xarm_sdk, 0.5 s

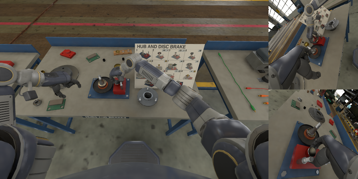R 532 116 76, -1 0 -100, 35 94 0, 29, tips 16 24 124, 24 69 125, 7 67 125, -10 43 56, -22 42 51. L 378 311 209, 1 0 -100, -71 71 -1, 45, tips 15 -6 125, 15 -88 126, 6 -44 74, -10 -40 66, -21 -39 60. Base. Head 0 57. Camera 101 1 654, 54 0 -84, 0 -100 0
right.set_servo_cartesian([531.9, 115.7, 76.2, -179.8, -0.8, 159.2])
right.set_gripper_position(259)
right.move_thumb(15.7, 23.5, 123.9)
right.move_index(23.8, 69.0, 125.1)
right.move_middle(6.6, 66.6, 125.0)
right.move_ring(-10.0, 43.2, 55.6)
right.move_little(-21.9, 41.8, 50.7)
left.set_servo_cartesian([378.2, 311.4, 209.1, -179.7, 0.2, -134.9])
left.set_gripper_position(396)
left.move_thumb(15.0, -6.0, 124.6)
left.move_index(15.1, -87.8, 125.6)
left.move_middle(6.3, -43.8, 74.1)
left.move_ring(-9.8, -40.0, 65.9)
left.move_little(-21.4, -39.5, 59.6)
base.move(0.0, 0.0, 0.0)
head.move(0.1, 57.3)

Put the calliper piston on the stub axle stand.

right.set_servo_cartesian([531.4, 115.0, 71.6, -179.4, -1.1, 159.2])
right.set_gripper_position(288)
right.move_thumb(15.6, 21.3, 124.0)
right.move_index(24.0, 71.8, 125.4)
right.move_middle(6.3, 68.9, 125.1)
right.move_ring(-10.1, 43.5, 55.5)
right.move_little(-21.5, 41.8, 50.6)
left.set_servo_cartesian([379.5, 311.9, 208.5, -179.7, 0.2, -134.9])
left.set_gripper_position(395)
left.move_thumb(15.6, -5.6, 124.9)
left.move_index(15.0, -87.6, 125.6)
left.move_middle(6.3, -43.8, 74.2)
left.move_ring(-9.9, -40.1, 65.4)
left.move_little(-20.8, -39.6, 59.0)
